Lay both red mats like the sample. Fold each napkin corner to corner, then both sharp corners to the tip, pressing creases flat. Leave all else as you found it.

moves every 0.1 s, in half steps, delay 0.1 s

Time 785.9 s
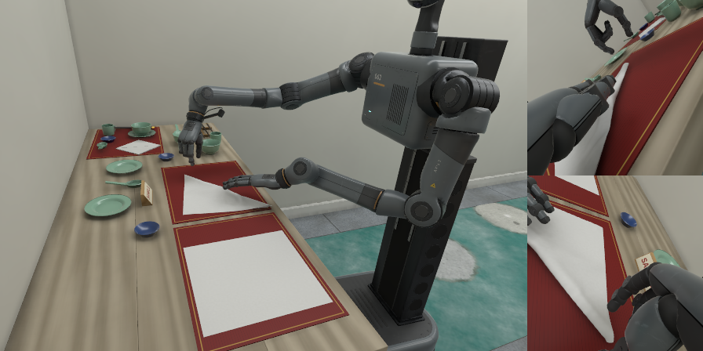C525 R441614528502600506470506405029t517515623i526577625m506544575r487540567e530562572 L497635490466594507592535480028t558397574i533357596m506347602r478356597e613605436

Le493500508
hold
hold
R499502498 L499502498
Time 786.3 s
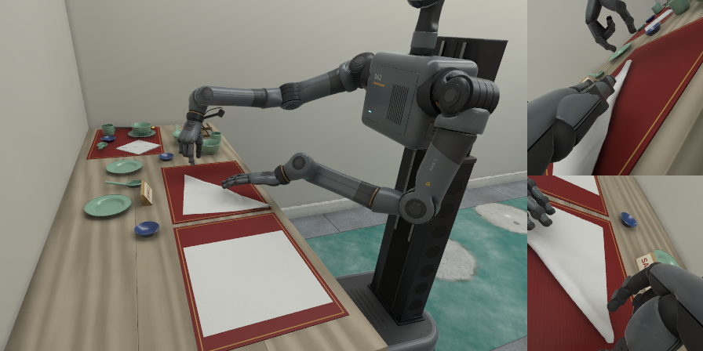C525 R441614528502600506470506405029t517515623i526577625m506544575r487540567e530562572 L496634492467594505593533484028t558397574i533357596m506347602r478356597e611605439

R495514496 L497510495500498500500e495498491
R492530493 L495522489e492496484
R486548487 L490536485500498500500e489496479
R485558483 L488544481500496500500e486494478
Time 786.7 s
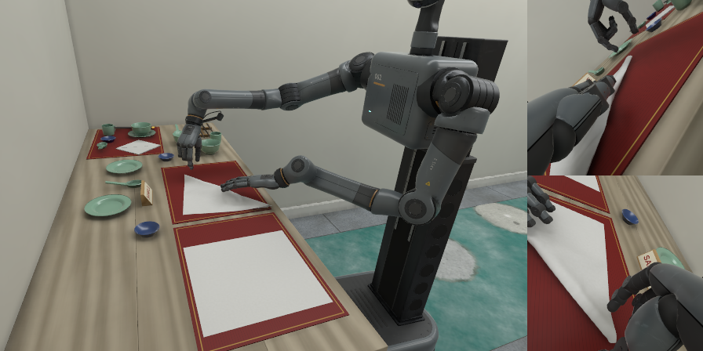C525 R440618527502600506470506405029t517515623i526577625m506544575r487540567e529562570 L495638490467594504593533485028t558397574i533357596m506347602r478356597e610604437

R489550488 L493538486e491496487
R498532496 L499526494
R509514509501502502500 L505510497500506500500
R521504519501506502500 L512504496500510500500
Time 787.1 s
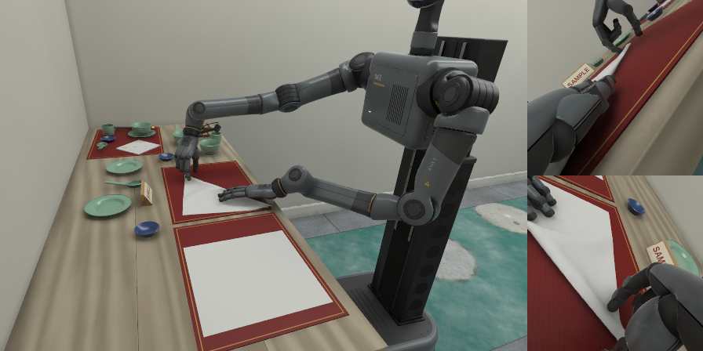C525 R438627525502600506470506405029t517515623i526577625m506544575r487540567e527562561 L494644487466594504593534487029t558397574i533357596m506346600r478356596e608604434

R536502527500508500500 L514502493500516500500r500500501
R549502534499508498500 L518502491500522500500m500502502
R555502537502506499500 L520502490499524498500i500501501
R557502536502506499500 L520502490499524498500
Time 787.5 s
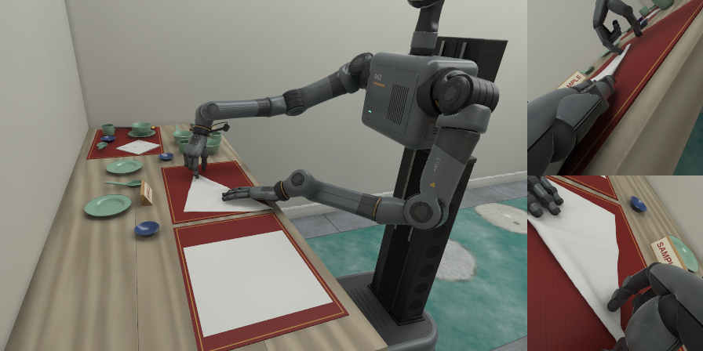C525 R446627531502600506465506407029t517515623i526578625m506544575r487540567e534569575 L497645486467594508590534474029t558397574i533357596m506346600r478355597e609602427

R560504534499508498500 L520502490501526497500m500502503
R560504534499508498500 L518502491501526497500m500503503
R559502533499508498500e554504562 L517502494501524497500i500501502
R561502532501508497500 L515502495499524498500
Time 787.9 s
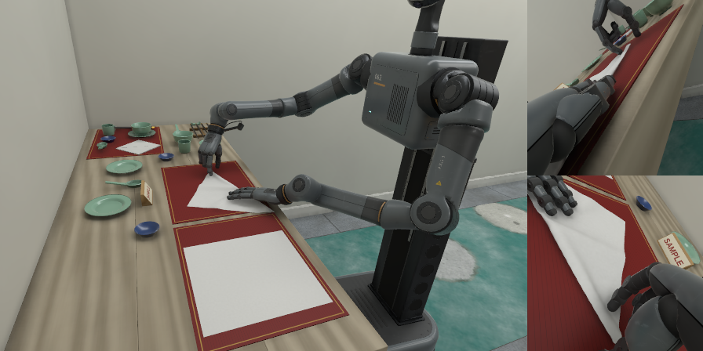C525 R459627538502600506460506409029t517515623i526578625m506544575r487540567e546573589 L501644484469594514584534458029t558397574i533357596m506346600r478355597e608598415

R563502531502506499500 L515502495499524498500m500503503
R564504528500506500500 L515502495499526498500
R565504527499506498500 L515502495499526498500m500503504
R567504526501508497500 L513502495501524497500i500501501
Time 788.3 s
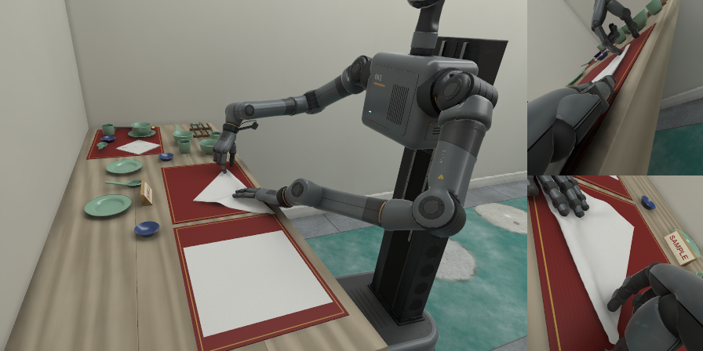C525 R472628545502600505455506411029t517515623i526578625m506544575r487540567e558573601 L505644483472594520574534443028t558397574i533357597m506347601r478356597e603590405

R566504525501508497500 L513502498501524497500
R568504524499508498500 L513502500499526498500
R571510525489506505500 L513502500499526498500
R570514523479506511500 L512502501499524498500
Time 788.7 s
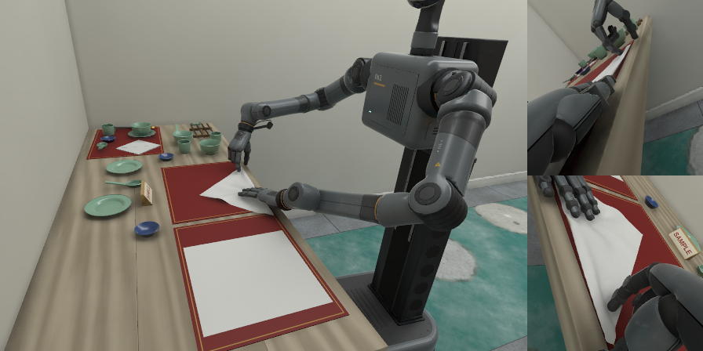C525 R486628550502600504450504414029t517515623i526578625m506544575r487540567e571571611 L508644483476594525563535430028t558397574i533357597m506347601r478356597e596580397

R560516521473504514500 L509502500499518498500
R542516517472502516500t500503500i500497500 L507502501499514498500
R522510509472500519500t500504500 Li500501500
R507506501470500520500t500507499i499493499m500500497r500500498
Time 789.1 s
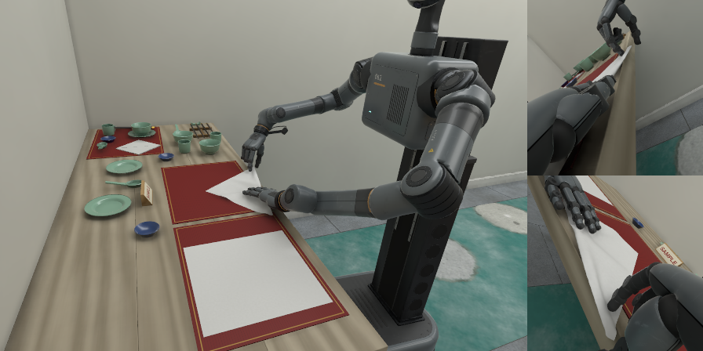C525 R496630553490598484448481416028t517516623i526578625m506544575r487540567e590571616 L510644483479594528553535423028t558397574i533357597m506347601r478356597e588571394

R499504498467500519500t500503500i500496500m500499500r500499500
R499506498469500518500r500499500 Lm500504504
R499506498476500514500t500505500i500495500m500500499r500500499
R498504496483500511500t500503500i500496500m500501500r500501500
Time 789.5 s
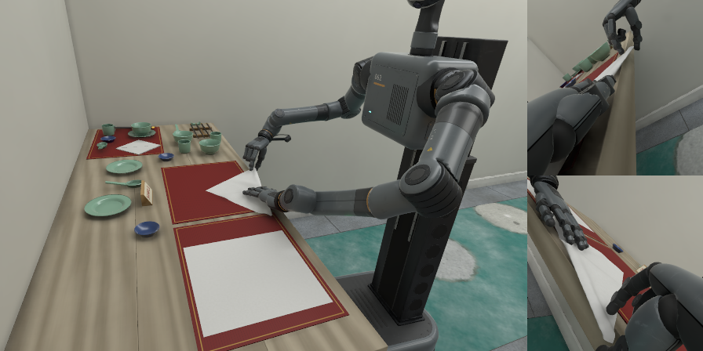C525 R496631552477589462453455424021t517520623i526573625m506543575r487540566e599578611 L510644483480594528553535423028t558397574i533358596m506347601r478356597e587570393

R497498495t500503500i500496500
R497498495t500503500i500496500r500500501
R497496495i500496500m500500501
R497496495498500501500t500503500i500496500
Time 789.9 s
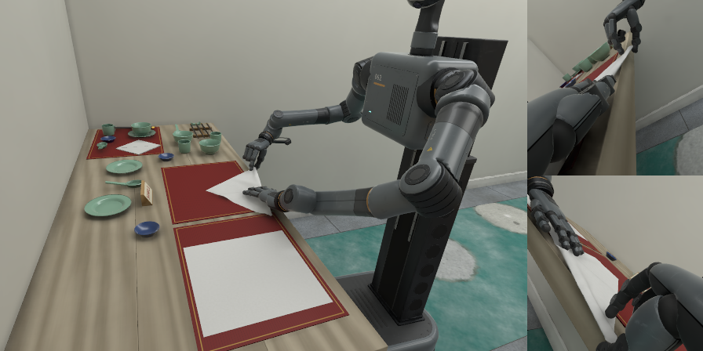C525 R495631551474586457455450426014t517525623i525567625m506544574r487540566e601582608 L510644483480594528553535423028t558397574i533358596m506347601r478356597e587570393

R497494495t500503500i500496500 Li500500501
R497492495500500500500t500506500i500496500
R497488495t500503500i500496500
R497486495t500503500i500496500
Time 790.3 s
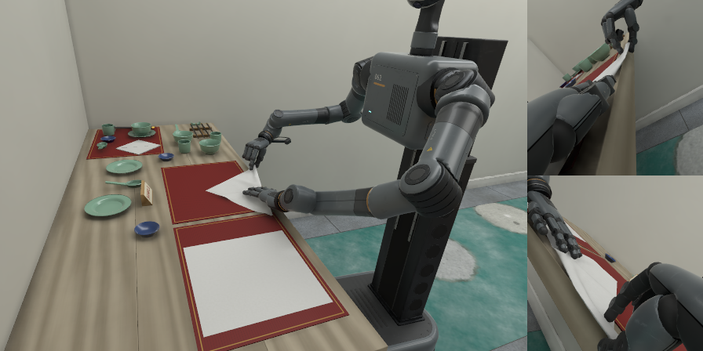C525 R495629550474586456455449427007t517529623i525562625m506544575r487540566e601582608 L510644483480594528553535423028t558397574i533357597m506347601r478356597e587570393

R498490496t500503500i500496500
R498494496i500496500 Li500499500
R498498496t500503500i500495500
R498498496t500503500i500495500 Lm500504505
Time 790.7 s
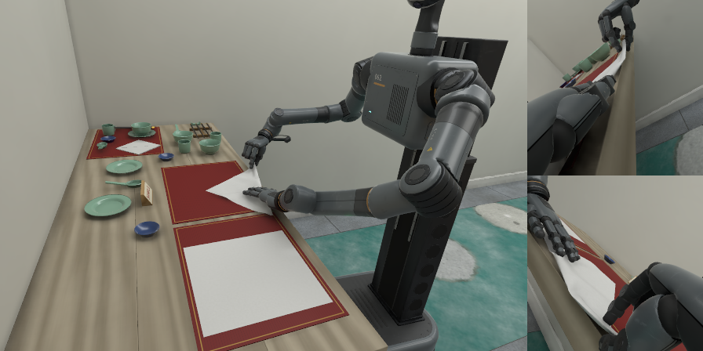C525 R494627549474586456455449427002t517532623i524558625m506544575r487540566e600581608 L510644483480594528553535423028t558397574i533357596m506347601r478356597e587570393

Rt500503500i500495500 Li500499498
R499496498t500504500i500495500 Li500498497
R495484496505500497500i500495499
R491466491511500495500t500504500i500494498 Li500498497
